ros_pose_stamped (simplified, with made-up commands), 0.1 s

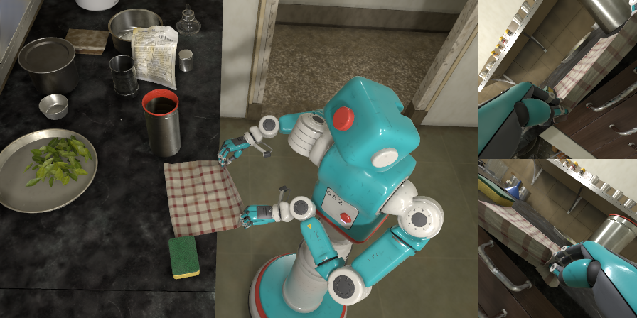R 134 -336 21, 58 1 -82, 72 -47 51, 0, tips 11 34 79, 15 40 83, 3 37 82, -8 33 81, -18 35 72. L 221 -178 24, 27 -43 -86, -70 53 -48, 0, tips 9 -30 82, 15 -33 83, 3 -32 84, -8 -28 81, -18 -30 73. Camera 657 142 1004, -46 -38 -80, -70 71 7
right_pose: {position: {x: 0.1342, y: -0.3356, z: 0.0213}, orientation: {x: 0.816, y: 0.493, z: 0.263, w: 0.151}}
right_gripper: {position: 0.0000}
right_thumb: {thumb_x: 0.0111, thumb_y: 0.0340, thumb_z: 0.0788}
right_index: {index_x: 0.0152, index_y: 0.0402, index_z: 0.0828}
right_middle: {middle_x: 0.0026, middle_y: 0.0372, middle_z: 0.0820}
right_ring: {ring_x: -0.0082, ring_y: 0.0333, ring_z: 0.0806}
right_little: {little_x: -0.0180, little_y: 0.0348, little_z: 0.0723}
left_pose: {position: {x: 0.2206, y: -0.1777, z: 0.0237}, orientation: {x: -0.408, y: 0.874, z: -0.262, w: 0.030}}
left_gripper: {position: 0.0000}
left_thumb: {thumb_x: 0.0091, thumb_y: -0.0298, thumb_z: 0.0825}
left_index: {index_x: 0.0149, index_y: -0.0325, index_z: 0.0828}
left_middle: {middle_x: 0.0030, middle_y: -0.0320, middle_z: 0.0840}
left_ring: {ring_x: -0.0083, ring_y: -0.0283, ring_z: 0.0807}
left_little: {little_x: -0.0178, little_y: -0.0302, little_z: 0.0725}

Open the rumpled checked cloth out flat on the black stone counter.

right_pose: {position: {x: 0.1241, y: -0.3313, z: 0.0144}, orientation: {x: 0.814, y: 0.496, z: 0.265, w: 0.145}}
right_thumb: {thumb_x: 0.0116, thumb_y: 0.0410, thumb_z: 0.0743}
right_index: {index_x: 0.0132, index_y: 0.0302, index_z: 0.0788}
right_middle: {middle_x: 0.0028, middle_y: 0.0344, middle_z: 0.0803}
right_ring: {ring_x: -0.0082, ring_y: 0.0358, ring_z: 0.0807}
right_little: {little_x: -0.0185, little_y: 0.0373, little_z: 0.0723}
left_pose: {position: {x: 0.2127, y: -0.1729, z: 0.0168}, orientation: {x: -0.413, y: 0.874, z: -0.254, w: 0.031}}
left_thumb: {thumb_x: 0.0133, thumb_y: -0.0566, thumb_z: 0.0674}
left_index: {index_x: 0.0112, index_y: -0.0158, index_z: 0.0742}
left_middle: {middle_x: 0.0034, middle_y: -0.0224, middle_z: 0.0786}
left_ring: {ring_x: -0.0083, ring_y: -0.0290, ring_z: 0.0806}
left_little: {little_x: -0.0177, little_y: -0.0302, little_z: 0.0726}
